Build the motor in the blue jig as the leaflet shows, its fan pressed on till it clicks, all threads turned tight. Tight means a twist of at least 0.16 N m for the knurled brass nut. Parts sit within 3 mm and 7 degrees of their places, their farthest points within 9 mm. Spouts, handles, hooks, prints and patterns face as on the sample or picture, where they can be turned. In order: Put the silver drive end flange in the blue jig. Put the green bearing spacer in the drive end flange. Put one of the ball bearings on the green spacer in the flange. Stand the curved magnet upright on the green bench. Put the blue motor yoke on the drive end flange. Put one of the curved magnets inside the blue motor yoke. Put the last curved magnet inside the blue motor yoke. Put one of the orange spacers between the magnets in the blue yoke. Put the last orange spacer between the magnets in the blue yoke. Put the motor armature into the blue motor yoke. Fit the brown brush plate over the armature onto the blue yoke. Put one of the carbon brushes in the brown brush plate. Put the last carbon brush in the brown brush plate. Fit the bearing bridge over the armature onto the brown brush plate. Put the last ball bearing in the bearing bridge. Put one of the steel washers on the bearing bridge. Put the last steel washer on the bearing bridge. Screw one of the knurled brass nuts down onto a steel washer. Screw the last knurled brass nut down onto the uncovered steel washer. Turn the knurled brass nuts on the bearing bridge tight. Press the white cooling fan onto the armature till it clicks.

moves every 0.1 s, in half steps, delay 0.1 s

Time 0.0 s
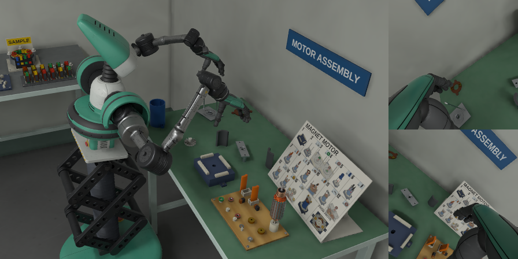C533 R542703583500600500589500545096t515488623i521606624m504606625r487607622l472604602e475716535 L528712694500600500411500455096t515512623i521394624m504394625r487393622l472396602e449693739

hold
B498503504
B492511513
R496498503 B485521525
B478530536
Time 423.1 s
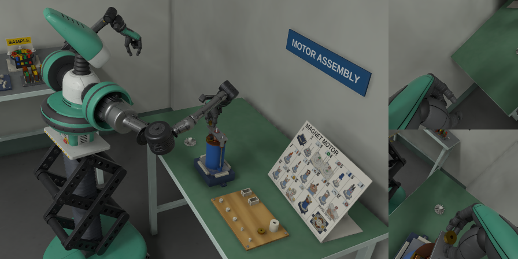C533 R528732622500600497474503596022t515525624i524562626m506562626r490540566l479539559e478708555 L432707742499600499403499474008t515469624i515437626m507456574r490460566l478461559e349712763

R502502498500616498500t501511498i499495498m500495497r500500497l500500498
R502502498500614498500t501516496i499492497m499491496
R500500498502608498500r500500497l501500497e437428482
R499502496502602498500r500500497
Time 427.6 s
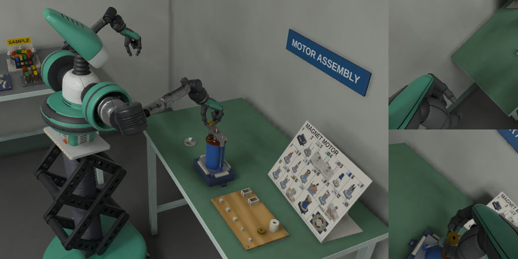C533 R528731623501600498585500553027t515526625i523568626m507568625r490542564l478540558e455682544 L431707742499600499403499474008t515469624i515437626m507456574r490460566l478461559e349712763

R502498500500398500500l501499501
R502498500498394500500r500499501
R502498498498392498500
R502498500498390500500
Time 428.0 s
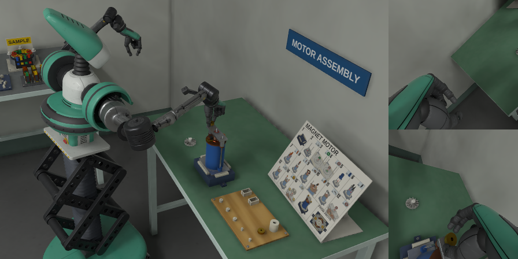C533 R528731623502600499526501597028t515525625i523568626m507568625r490540566l479539559e462696543 L431707742499600499403499474008t515469624i515437626m507456574r490460566l478461559e349712763

R502498500498390500500
R502500498498390500500t499502499
R502500498496394501500
R500500500496428501500t499503499e552532567
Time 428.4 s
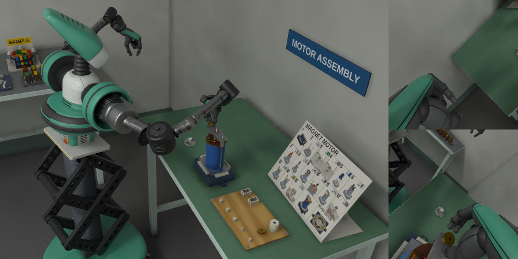C533 R528731623502600500448501585029t516524625i523568626m507568625r490540566l479539559e479708556 L432707742499600499403499474008t515469624i515437626m507456574r490460566l478461559e349712763

R498500498496470501500
R497498496
hold
Rt500502500i500497500m500498500
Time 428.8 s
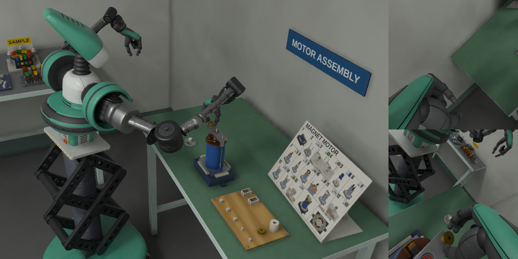C533 R528731623501600499430502571028t514525624i523568626m507568625r490540566l479539559e486712564 L431707742499600499403499474008t515469624i515437626m507456574r490460566l478461559e349712763

R501502496500502500500t501501500i500494500m500495500
R502504491500506502500t501500500i500494500
R501504494500540502500i500494500m500495500
R499502496500584502500i500498499m500495500
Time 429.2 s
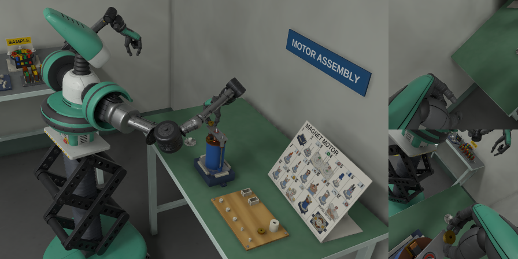C533 R528732622500600499434501575023t515525624i524563626m507564625r490540566l479539559e485712563 L432707742499600499403499474008t515469624i515437626m507456574r490460566l478461559e349712763

R498500498500608500500t500501500i500497499m499500500
R500500498500612500500t500505499i500495499m499498499
R500500498502614500500t501511497i499493498m499495497r500500498l500500498e413436440
R502500500502614498500t501516496i498491497m500492496r500500497
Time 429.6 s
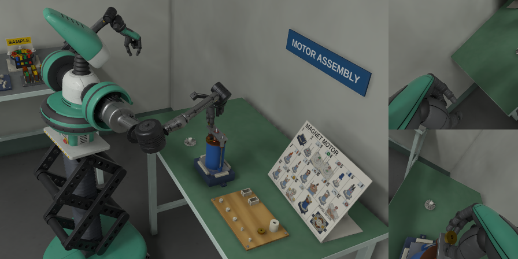C533 R528732622500600498505502600020t515527624i524561626m506563626r490540566l479539559e471701548 L431707742499600499403499474008t515469624i515437626m507456574r490460566l478461559e349712763

R502500500502610498500i498491497m500491496r500500497l501500497
R500500498500604500500r500500497
R500500498500600500500t501514496r500500497l501501498e468436504
R501502496500598498500r500500497l500500498
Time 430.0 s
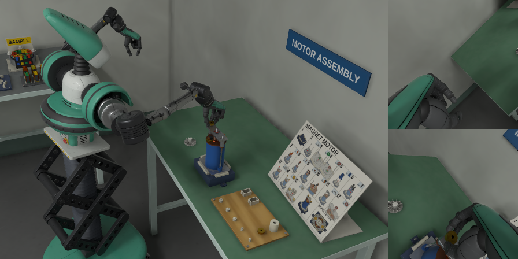C533 R528732622499600499574501567017t515529624i524560625m506563625r491540562l479539556e457689542 L431707742499600499403499474008t515469624i515437626m507456574r490460566l478461559e349712764

R499502496498600498500r500500497l500500498e506440529
R499502494498606500500
R501502494498612500500i498490497r500501498l500501498e555466552
R500502492498612500500e562464567
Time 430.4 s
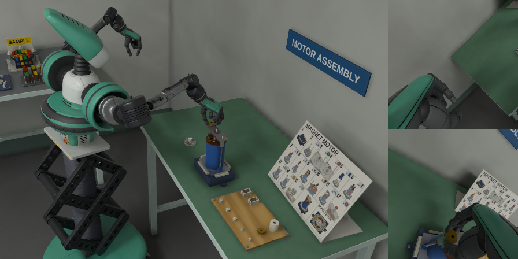C533 R528731623500600499600500498017t516530624i524561626m506563625r491540559l479540554e458678548 L432707742499600499403499474008t515469624i515437626m507456574r490460566l478461559e349712764

R500502490498612500500e557450583
R500502490496612501500t499514496r499501498l500501499e547442597
R498500490496614501500m500494498e541446604
R498500492496614501500e536460601
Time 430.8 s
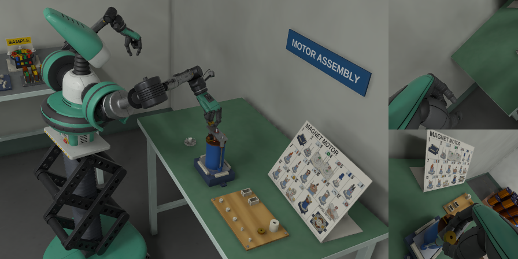C533 R528731623500600500567499426017t517527624i524559626m506560624r490541557l479541552e470668565 L431707742499600499403499474008t515469624i515437626m507456574r490460566l478461559e349712763

R500500492498614500500t498517495i498492497m500497499r500502499l500501499
R500500492498614500500
R499498494498604500500
R499498494498564502500t502517495i499495498
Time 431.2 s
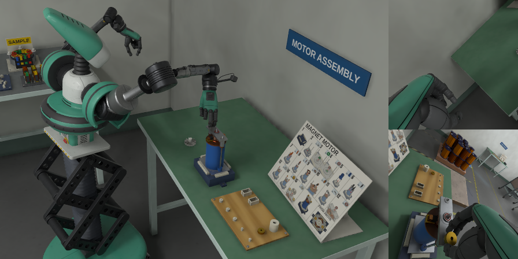C533 R528731623501600499491500400017t514526624i524558625m506560625r490543556l478542551e477662584 L431707742499600499403499474008t515469624i515437626m507456574r490460566l478461559e349712763

hold
hold
Rm500495498
Rt501508498i500498499m500498499
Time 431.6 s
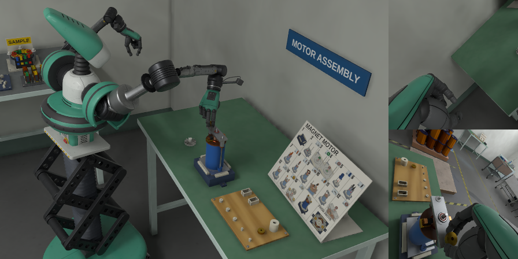C533 R528731623500600499473500404018t514526624i524557625m506561625r490543556l478542551e480663588 L432707742499600499403499474008t515469624i515437626m507456574r490460566l478461559e349712763

Rt499500500i499500500m500501500
Rt500499500i500501500
R499498496t500499500i500502500m500502500
Rt501500500i500503500m500503500
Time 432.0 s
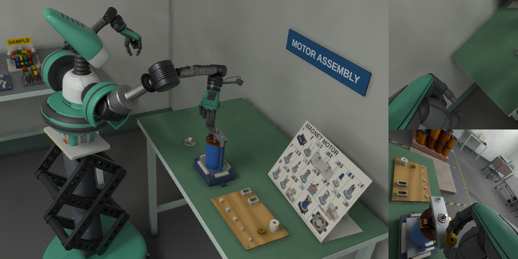C533 R528731623500600499473499404022t513523624i523558625m506562625r490543556l478542551e480663588 L432707742499600499403499474008t515469624i515437626m507456574r490460566l478461559e349712763

Rt500499499i500503500m500504500
hold
hold
R498498502500484498500i500501500
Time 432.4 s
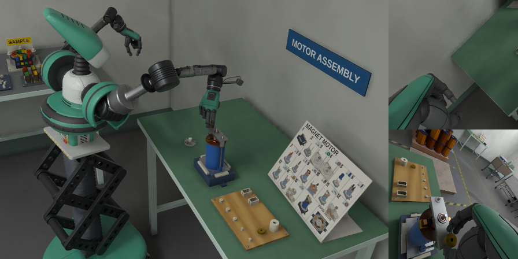C533 R528731623500600499473499404027t513521623i524561625m507566625r490543556l478542551e480663588 L432707742499600499403499474008t515469624i515437626m507456574r490460566l478461559e349712763

R495498505499458496500
R493498505500428498500i500501500
R494498503500402500500t501502501i500505500m500502500r500499502l500500503
R496500501500388500500t502504501r500498506l501498505
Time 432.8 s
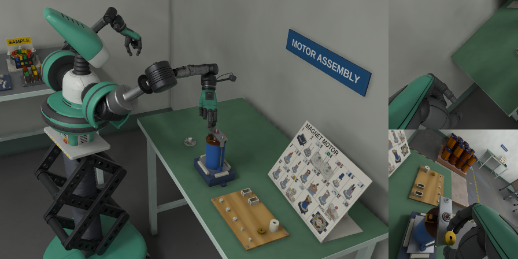C533 R528731623501600499512498401028t513522623i524563625m507566625r490543556l478542551e477662584 L432707742499600499403499474008t515469624i515437626m507456574r490460566l478461559e349712763

R498500500500384500500i500504501r500498506l500499503
R498500502500386500500r500499503l501498503e466548399
R499500504500390500500r500500502l501498503
R497500505498394500500r500500502e451552414
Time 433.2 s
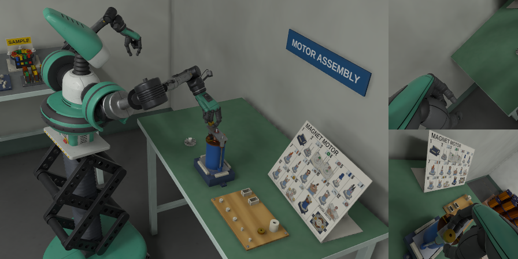C533 R527731623501600499582498443027t515525624i524568626m507568625r490541562l479540556e470668564 L432707742499600499403499474008t515469624i515437626m507456574r490460566l478461559e349712763

R497500505498394500500r500500502l500500502e440536430
R499498504500396500500r500500502l500500502
R498496502500400500500r500500502
R500496500500404500500m500499500
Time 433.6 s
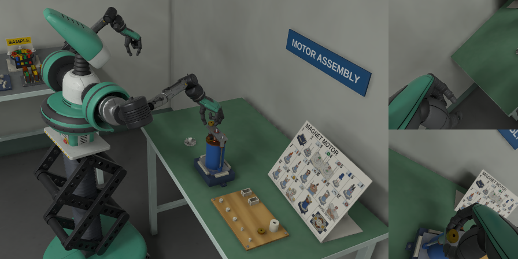C533 R527731623501600498599500517028t515525624i524568626m506569625r490541564l479539559e459678548 L431707742499600499403499474008t515469624i515437626m507456574r490460566l478461559e349712764

R500496500500404500500
R502498500502404498500e513568481
R502498498500400498500e537592491
R502498500498392500500
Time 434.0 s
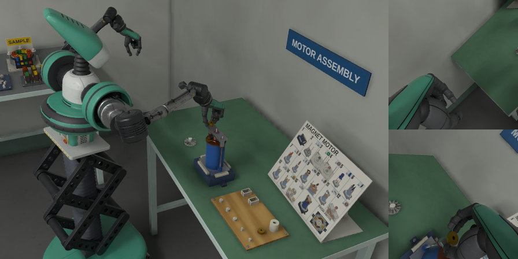C533 R527731623501600499564500577027t515525624i524568626m506568625r490540565l479539559e456688542 L431707742499600499403499474008t515469624i515437626m507456574r490460566l478461559e349712763

R502498500498384500500r500500501
R500498500498382500500
R500498500498384500500
R502500498498384500500
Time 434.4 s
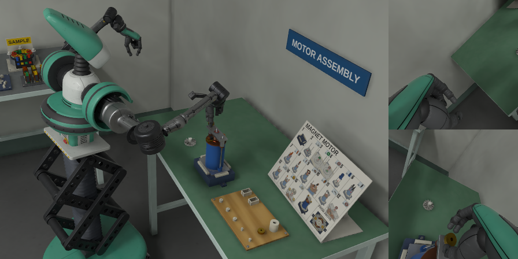C533 R527731623502600499486502599029t515524624i524568626m506568625r490540566l479539559e470702548 L431707742499600499403499474008t515469624i515437626m507456574r490460566l478461559e349712763

R502500498498406500500t499502500
R500500500498450500500
Rt499503500
hold
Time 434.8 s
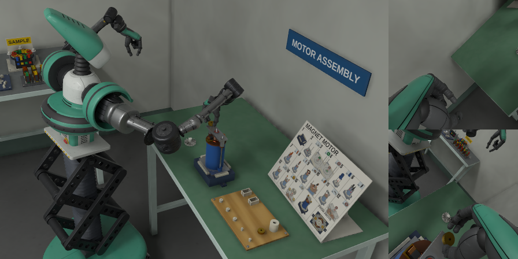C533 R527731623501600499437501577029t515523625i524568626m506568625r490540566l479539559e483711561 L432707742499600499403499474008t515469624i515437626m507456574r490460566l478461559e349712764

Rt499504499
hold
Rt500504499
R500500500t500504499
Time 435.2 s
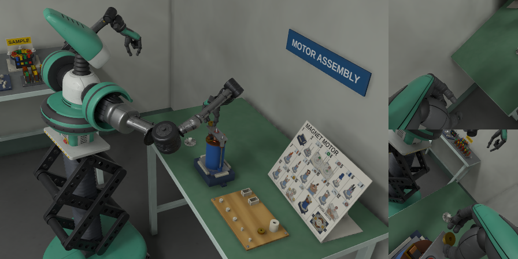C533 R527732623501600499437502577028t514524625i524568626m506568625r490540566l479539559e484711561 L432707742499600499403499474008t515469624i515437626m507456574r490460566l478461559e349712763

Rt500503499i500496499m500498500
R502500498498502500500t500501500i500494500m500495500
R503502495498510502500
R503502495500548502500i500495500m500495500
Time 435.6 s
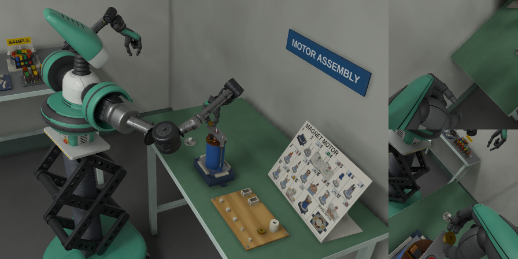C533 R528732622501600498438502578024t515525624i524563626m506565625r490540566l479539559e484711561 L431707742499600499403499474008t515469624i515437626m507456574r490460566l478461559e349712764

R502502498500590500500t501500500i500494500m500495500
R499500496500610498500i500499500m500495500
R497500496500614498500t501506499i499496499m500498499r500500499
R500500498500614498500t501513497i498494497m499495497r500500497l500500498
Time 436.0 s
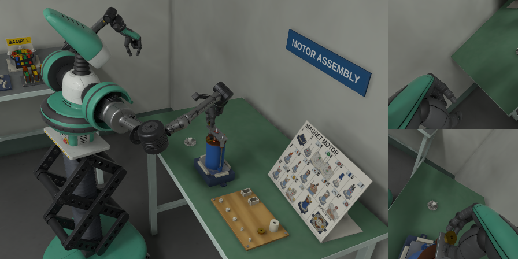C533 R528732622500600497497503600021t515526624i524561626m507563626r490540566l479539559e473704550 L431707742499600499403499474008t515469624i515437626m507456574r490460566l478461559e349712764

R502502498502612498500t501517495i498491496m499491495l501500497
R502502498502608498500t501515496r500500497
R502500498500602498500r500500497l501501497
R501500496500600498500
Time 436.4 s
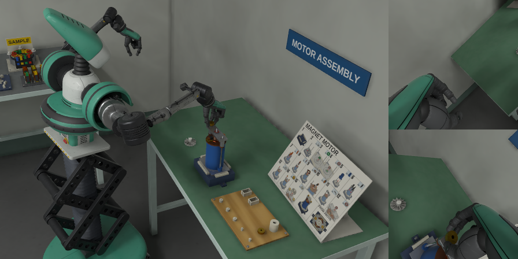C533 R528732622499600498570502571017t516530624i524560625m506563625r490540563l479539557e458691542 L431707742499600499403499474008t515469624i515437626m507456574r490460566l478461559e349712764

R501502496500600498500t500513496r500500497l500500498e502448522
R499502494500600498500l500500498
R499502494498602498500r499500497l500500498e549476541
R500502492498604498500
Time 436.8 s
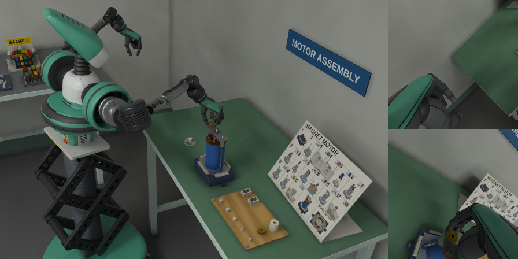C533 R528731623500600499600500507017t516531623i524561625m506564625r491540559l479540554e458681546 L432707742499600499403499474008t515469624i515437626m507456574r490460566l478461559e349712763

R500500490498602498500i498490497r500501498l500501498e561472563
R500500488498598500500e545448575
R500500488496602501500t497513496m500492497r500501499l500501499e536434591
R498500490496610499500
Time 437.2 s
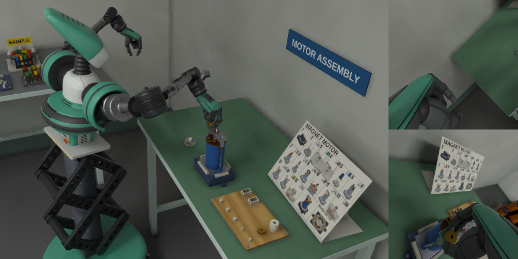C533 R528731623500600499579499439017t518529624i524560625m506561625r490541557l479541552e470674559 L432707742499600499403499474008t515469624i515437626m507456574r490460566l478461559e349712763

R498500492496614499500t495516495i499493497m500495498r499501499l500501499
R498500492498614500500
R498498492498614500500
R497498493498612498500i499495499r500501499
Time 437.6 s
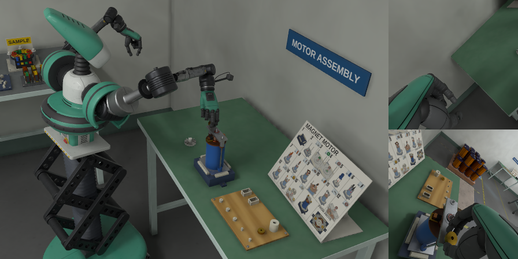C533 R529732623500600499509499400017t515527624i524558624m506561625r490542556l478542551e478665579 L432707742499600499403499474008t515469624i515437626m507456574r490460566l478461559e349712763

R497498493498576498500
R497498494498532500500
Rt502517496i499496499
hold
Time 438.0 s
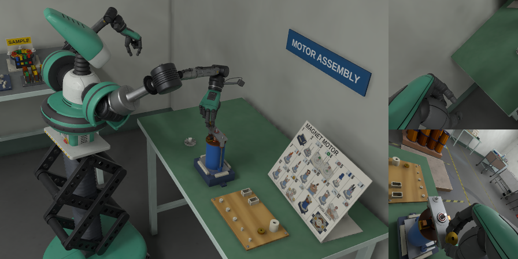C533 R529732623501600498465498406017t513527624i524557625m506562625r490543556l478542550e481666588 L432707742499600499403499474008t515469624i515437626m507456574r490460566l478461559e349712763

Rt502514496i499497499
Rt500506498i500499499m500498499
Rt499500500i500500499m500501500
Rt499499500i500501500
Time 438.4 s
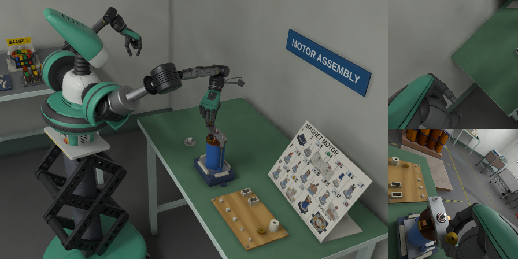C533 R528732623501600498465498406018t513526624i524558624m506562625r490543556l478542550e481666588 L432707742499600499403499474008t515469624i515437626m507456574r490460566l478461559e349712763

R497498496t500499500i500502500m500502500
Rt500499499i500503500m500503500
Rt500499499i500503500m500504500
hold
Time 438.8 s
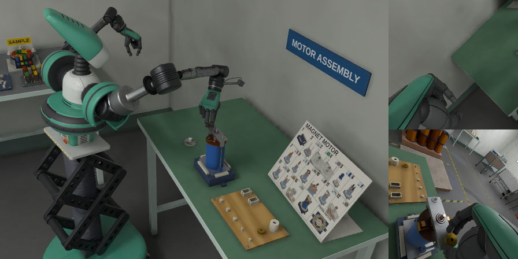C533 R528731623500600498465498407024t513523624i524560624m506565625r490543556l478542550e481666588 L432707742499600499403499474008t515469624i515437626m507456574r490460566l478461559e349712763

R500500500500498500500t499500500m500501500
R496498503502478500500
R493496505502450500500
R493496503502424500500t500501500i500501500m500501500r500500501
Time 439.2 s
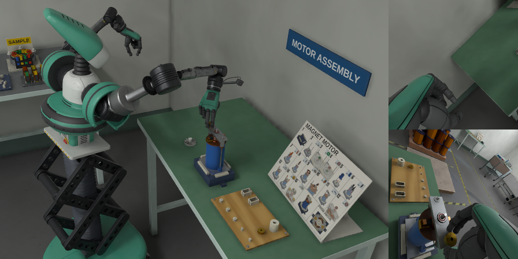C533 R528731623501600499476499403027t513522624i524562624m506566625r490543556l478542550e481665587 L432707742499600499403499474008t515469624i515437626m507456574r490460566l478461559e349712763

R496498501502404500500t501502500i500505500r500497503l500499501
R498500500500394500500t501503500i500505500
R498502502500392500500r500498503l500499501
R498502502500392500500t501501501i500502501r500501504l501499505
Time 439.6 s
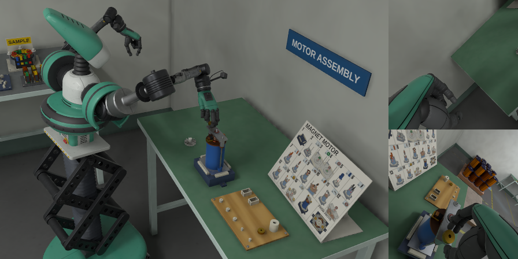C533 R527731623501600499545498411027t513525624i524567624m506567625r490540558l478541551e476666575 L431707742499600499403499474008t515469624i515437626m507456574r490460566l478461559e349712763

R498500502500394500500m500501500r500501504l501499504e468566400
R499500504500398500500r500500503e461560414
R497500507500402500500r500499503l500500502e442524434
R497498505500402500500t501500500r500500502e430504444
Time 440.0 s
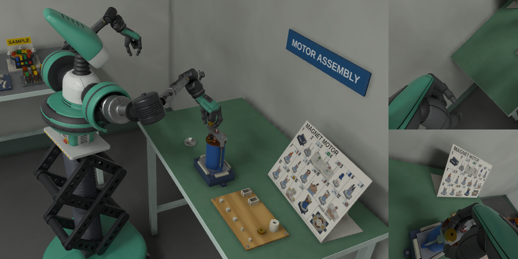C533 R527732623500600499594499467028t514525625i524568625m506568625r490540563l479540556e469678555 L432707742499600499403499474008t515469624i515437626m507456574r490460566l478461559e349712763

R496496503500398500500m500499500r500500502l500500502
R498496500502396500500
R500498498502400500500r500500501l500500501
R502496498502404500500m500497500l501500501e493546477
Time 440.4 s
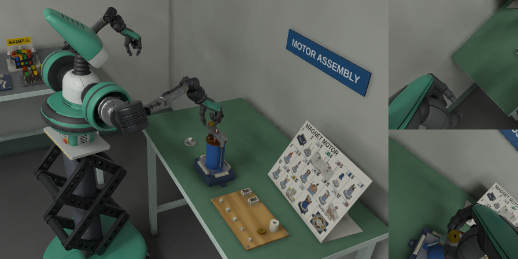C533 R527732623500600498591500540029t515525625i524568625m506570626r490540565l478540558e456681545 L431707742499600499403499474008t515469624i515437626m507456574r490460566l478461559e349712763

R502496500500402498500e522568488
R502498502500398498500
R502500500500394500500m500500499
R502500498498392500500m500501500l500500501
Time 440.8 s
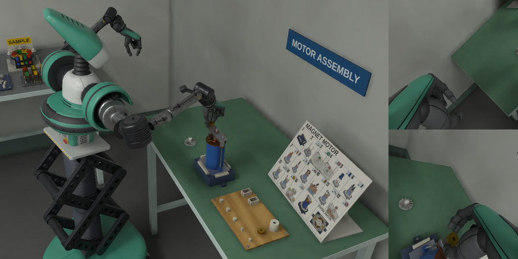C533 R527732623501600499541501591027t515525625i524568625m506567626r490540566l479540558e459693542 L431707742499600499403499474008t515469624i515437626m507456574r490460566l478461559e349712763

R500498500498390498500
R500498500500390500500t500501500
R502500498498390500500
R502500498498398500500
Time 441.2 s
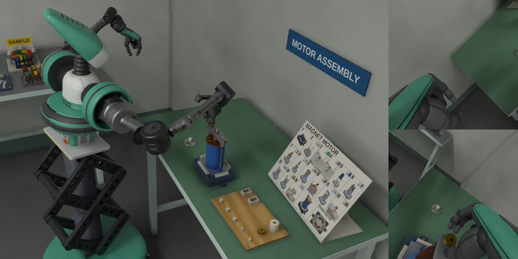C533 R527732622501600500463501593029t516524625i524568625m506568625r490540566l479540559e475705552 L431707742499600499403499474008t515469624i515437626m507456574r490460566l478461559e349712763

R502500500498436500500t499503499
R500500500496476501500
Rt498504499
R498500498498500498500
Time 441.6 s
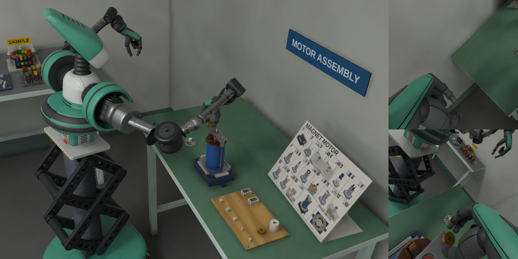C533 R527732623500600499430501571029t516523625i524568625m506568625r490540566l479540559e485713564 L432707742499600499403499474008t515469624i515437626m507456574r490460566l478461559e349712763

hold
Rt499505499
Rt500502500i500497500m500497500
R502500498500504500500t500501500i500495500m500495500
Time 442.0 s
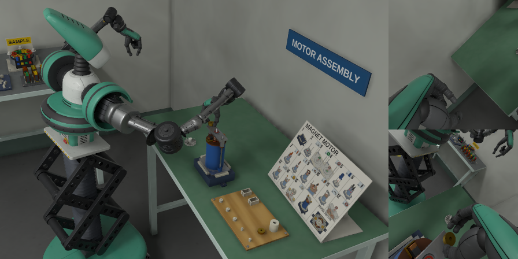C533 R527732622501600499430502571029t515524624i524568625m506568625r490540566l479540559e485713564 L432707742499600499403499474008t515469624i515437626m507456574r490460566l478461559e349712763

R506500497500512502500i500495500m500494500
R506502497500548502500i500495500m500494500
R502502498500588500500i500495500m500494500
R498500498500610500500i500499500m500494500
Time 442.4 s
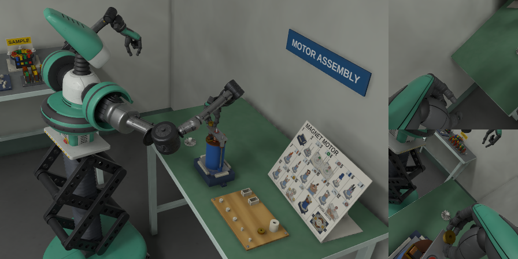C533 R528732622500600499449501586022t515525624i524563626m506561626r490540566l479540559e483712560 L432707742499600499403499474008t515469624i515437626m507456574r490460566l478461559e349712763

R498498498500614500500t500505499i499497499m500498498e412432425
R498500498500614500500t501512498i499495498m499495497r500501498l500500498
R500500498500614498500t502517495i499492497m499492495r500500497
R498500498500608498500m499490495r500500497l501500497
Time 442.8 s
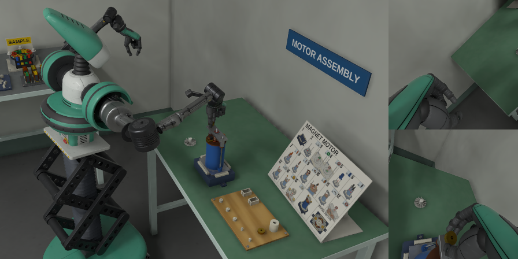C533 R528732622499600498530502595018t514527624i524560625m506561626r490541564l479540558e466698545 L431707742499600499403499474008t515469624i515437626m507456574r490460566l478461559e349712763

R498500498502602498500t502515496r500500497e449432492
R496500499502598500500r500500497l501501498
R496500499500598500500i498492497m500490496r500500497l500500498e490436520
R495502497498602500500t502513496r500500497l500500498e511442535
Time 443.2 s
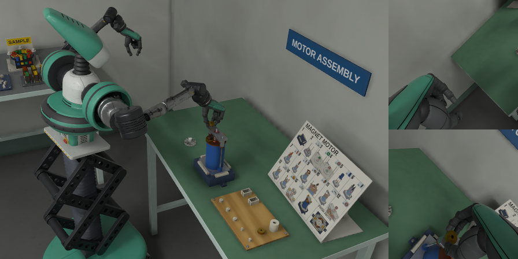C533 R528732622500600499587501550017t514529624i524560625m506562626r490540561l479540555e455685543 L432707742499600499403499474008t515469624i515437626m507456574r490460566l478461559e349712763

R495502497498608500500
R497502496498612498500i498490497r500501498l500501498e558466558
R497500494498616498500e562456576
R497500493498616500500
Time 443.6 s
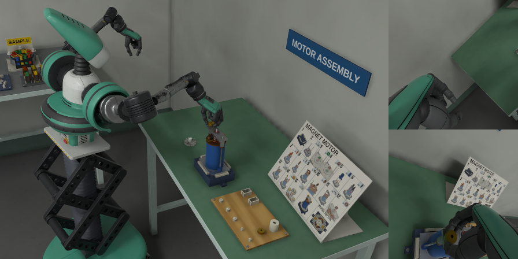C533 R528732623500600499596500474017t516529624i524561625m506561626r490541558l479541553e462675552 L432707742499600499403499474008t515469624i515437626m507456574r490460566l478461559e349712764

R497500493496614501500m500491496r499501498l500501498e547442603
R497500493496614501500e539446606
R497500494496614501500t498515496m500493497r500501499e536464601
R497498494498614500500
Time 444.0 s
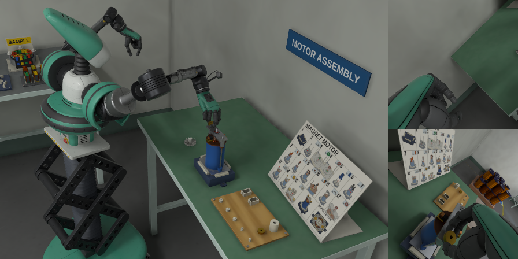C533 R528732623501600499545499411017t517527624i524560625m506559625r490542556l478542551e472664572 L432707742499600499403499474008t515469624i515437626m507456574r490460566l478461559e349712763

R497498494498614500500
R497498494498594500500t499517496i498493498m500494498r500501500
R499498496498550500500
hold
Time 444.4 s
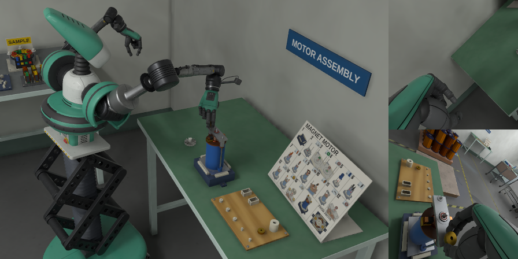C533 R528732623501600499475499403017t514526624i523558625m507559625r490542556l478542551e479662587 L432707742499600499403499474008t515469624i515437626m507456574r490460566l478461559e349712763

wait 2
Rt502510498i500497499m499496498
R497498496t500501500i500499500m500499500
Rt500499500i500501500m500501500
Rt500499500i499502500m500502500
